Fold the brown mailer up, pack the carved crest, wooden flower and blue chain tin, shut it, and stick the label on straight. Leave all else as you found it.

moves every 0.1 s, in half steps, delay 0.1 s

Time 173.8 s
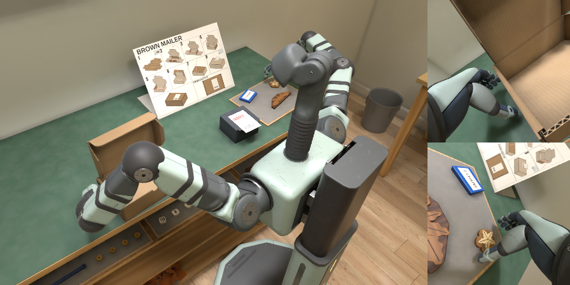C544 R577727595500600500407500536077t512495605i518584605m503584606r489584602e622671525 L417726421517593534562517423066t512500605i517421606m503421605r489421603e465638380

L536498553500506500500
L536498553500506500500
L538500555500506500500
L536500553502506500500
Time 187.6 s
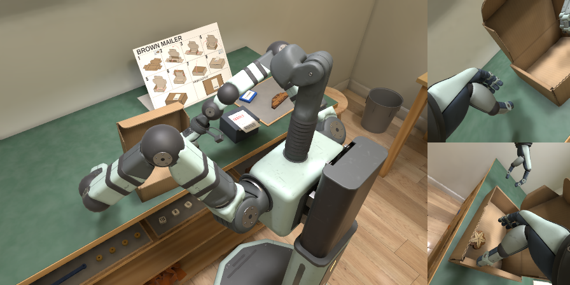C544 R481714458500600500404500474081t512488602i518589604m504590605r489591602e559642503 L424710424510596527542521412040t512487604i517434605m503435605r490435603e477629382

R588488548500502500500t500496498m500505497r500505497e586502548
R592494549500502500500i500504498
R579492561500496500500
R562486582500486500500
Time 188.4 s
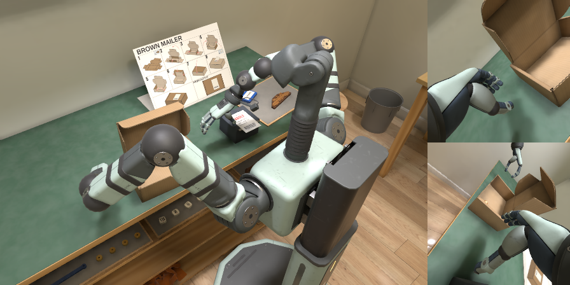C544 R510707488500600499407500464081t512481599i518599599m504598600r489599597e598648520 L424710424510596527542521411040t512487604i517434605m503435605r490435603e476629382

R545494605502474500500e540530512
R545498605502476500500
R543500603502476500500
R543500605502474500500
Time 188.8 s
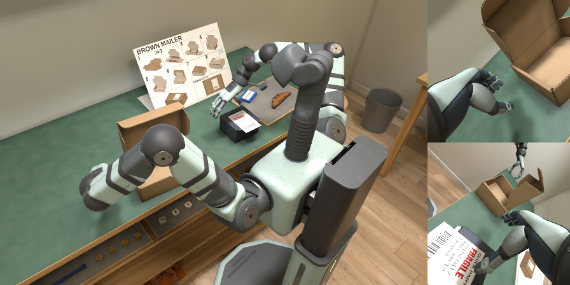C544 R519706510500600499415499447081t512481599i518599599m504598600r489599597e608654522 L424710424510596527542521411040t512487604i517434605m503435605r490435603e476629382

R543500603502474500500
R543498605502476500500
R543500605500476500500
R543502603500474500500
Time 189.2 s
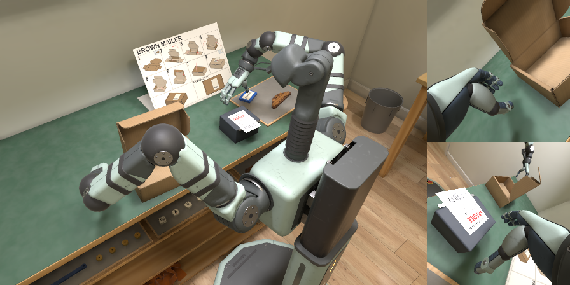C544 R528706533500600499426499432081t512481599i518599599m504598600r489599597e605652521 L424710424510596527542521411040t512487604i517434605m503435605r490435603e476629382

R540512599502476500500
R538528594504478499500
R539546589502478500500
R538558583502478500500
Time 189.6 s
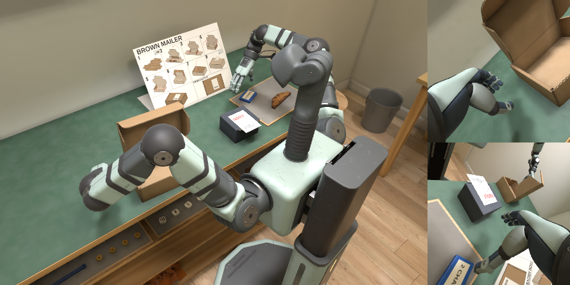C544 R537709554499600499439499421081t512481599i518599599m504598600r489599597e590650521 L424710424510596527542521411040t512487604i517434605m503435605r490435603e476629382

R530566566502482498500
R521574546502488498500
R514558524e493554519
R507528509
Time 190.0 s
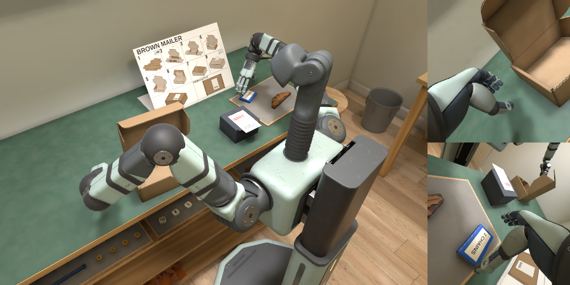C544 R543723569500600499450499413081t512481599i518599599m504598600r489599597e580664526 L424710424510596527542521411040t512487604i517434605m503435605r490435603e477629382

R504504499
hold
hold
hold
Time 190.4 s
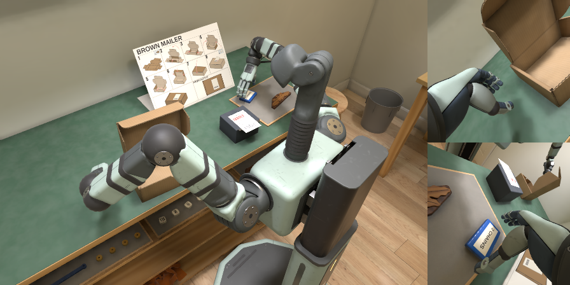C544 R544727570500600500450500413081t512481599i518599599m504598600r489599597e581667527 L424710424510596527542521411040t512487604i517434605m503435605r490435603e477629382

R500498498500498500500
R499498496
hold
hold
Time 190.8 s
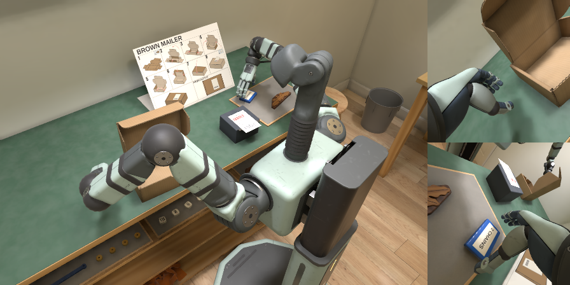C544 R543727570500600500451500413081t512481599i518599599m504598600r489599597e580667527 L424710424510596527542521411040t512487604i517434605m503435605r490435603e477629382

hold
R502502498500502502500
R502506500
R504508499500502500500
R504510499500502500500
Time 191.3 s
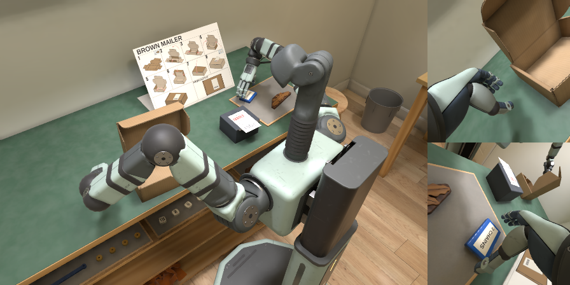C544 R543728571500600500450500413081t512481599i518599599m504598600r489599597e581667527 L424710424510596527542521411040t512487604i517434605m503435605r490435603e477629382

R504510499500504500500
R504510499
R502510500
R502510498
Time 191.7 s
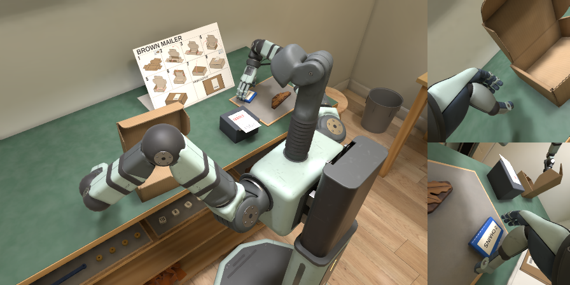C544 R544730571500600499449500414081t512481599i518599599m504598600r489599597e581668528 L424710424510596527542521411040t512487604i517434605m503435605r490435603e477629382

R502510498
R502510498
R502512498
R502510498
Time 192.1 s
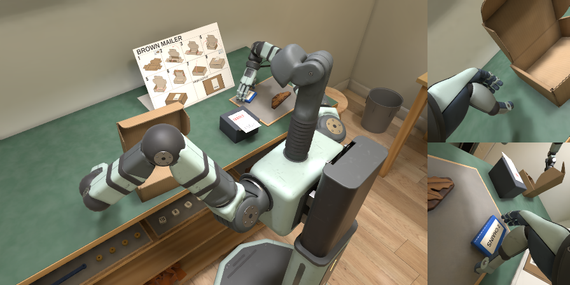C544 R544733571500600500449500414081t512481599i518599599m504598600r489599597e581670528 L424710424510596527542521411040t512487604i517434605m503435605r490435603e477629382

R502510498
R502510498
R502512498
R502510498
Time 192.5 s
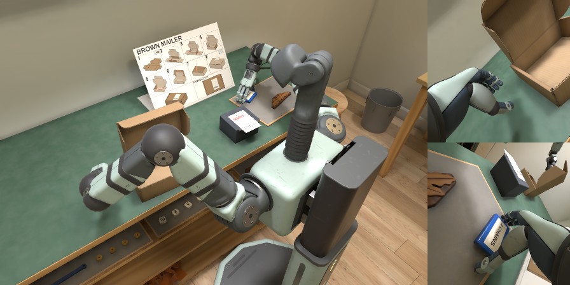C544 R544735571500600499449499414081t512481599i518599599m504598600r489599597e581671528 L424710424510596527542521411040t512487604i517434605m503435605r490435603e477629382

R502498498
hold
Rt501500500
hold
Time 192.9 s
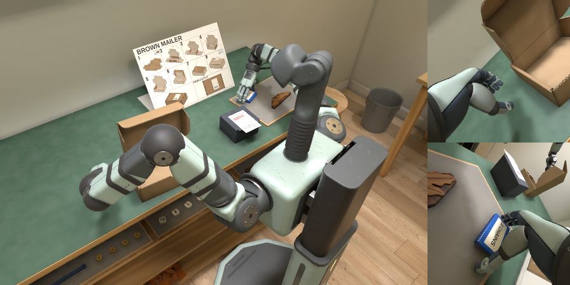C544 R544735571500600499449499414081t512481598i518599599m504599600r489599597e581671528 L424710424510596527542521411040t512487604i517434605m503435605r490435603e477629382

hold
hold
R502492498
R502486498t500501501i500496502m500499501r500498501
Rt500505503i500493504m500495503r500495503
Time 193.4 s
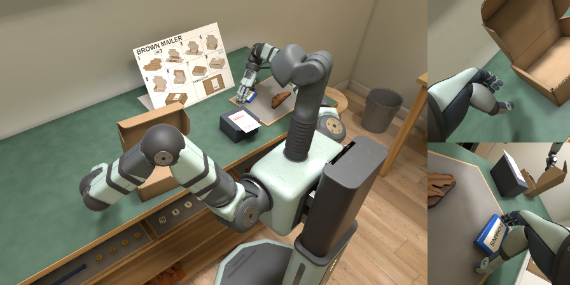C544 R544734571500600499449499414081t513480598i518599599m503598600r489599597e581671528 L424710424510596527542521411040t512487604i517434605m503435605r490435603e477629382

Ri500493504r500495503
Ri500494504m500495503r500495503
Rt500503502i500494503m500495503r500495503
Rt500505502i500494502m500495502r500495502
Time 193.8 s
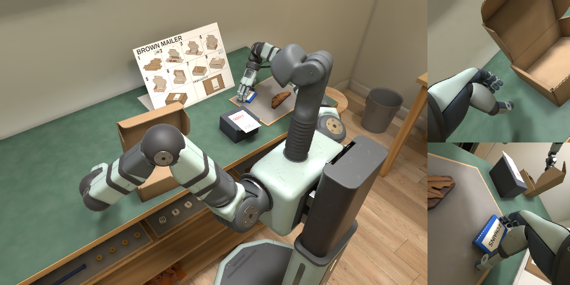C544 R544733571500600499449500414081t513485601i518591603m504593603r489594600e581670528 L424710424510596527542521411040t512487604i517434605m503435605r490435603e477629382

Rt500506502i500494501m500495501r500495501
Rt500507503i500501500m500495501r500495501
R502498498t500504501m500496500r500495500
Rm500494500r500494500
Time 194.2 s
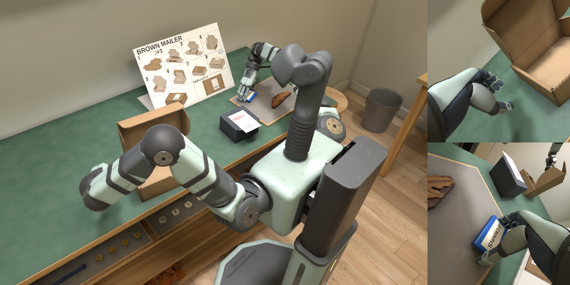C544 R544733571500600500449500414081t513491604i518588605m504587605r490588602e581670528 L424710424510596527542521411040t512487604i517434605m503435605r490435603e477629382

Rm500495500
Rt500500501m500499500r500500501
Rt500514504i500493502m500497501r500498501
Rt500528504i500486504m500493501r500496501
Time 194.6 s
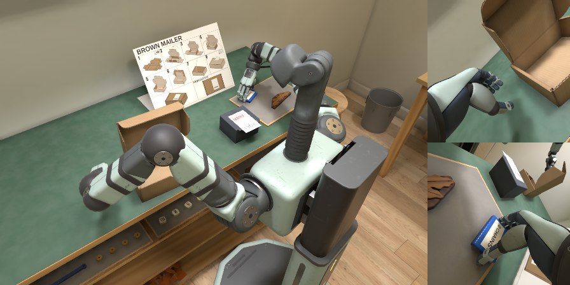C544 R544733571500600500449500414081t513491604i518588605m504584605r489585602e581670528 L424710424510596527542521411040t512487604i517434605m503435605r490435603e477629382

Rt501538501i499480503m500489500
Rt501537501i499482503m500489500
Rt501537501i499481503m500487500r500495501
hold
Ri500481503r501494501
R501494496
R498468488500502500500
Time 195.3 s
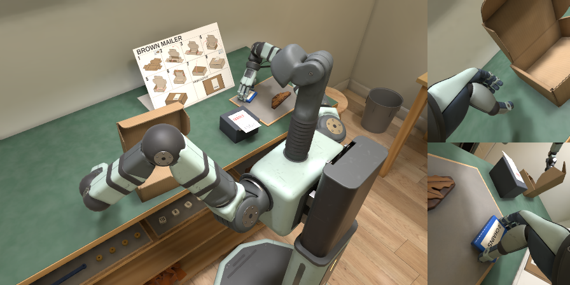C544 R544733571500600500449500414077t513495605i517585606m503583606r489584603e581670528 L424710424510596527542521411040t512487604i517434605m503435605r490435603e477629382

R493438479500504500500
R486418456500510500500t500536501
R478418434500516500500
R473416421500518500500
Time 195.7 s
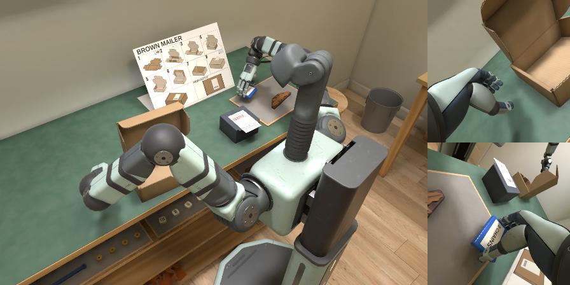C544 R542723567500600499446500416077t513495605i517585606m503583606r490584603e585660525 L424710424510596527542521411040t512487604i517434605m503435605r490435603e477629382

R472422415500518500500
R469440408500520500500
R465460400500522500500t499536501
R463480396498524500500e563512501
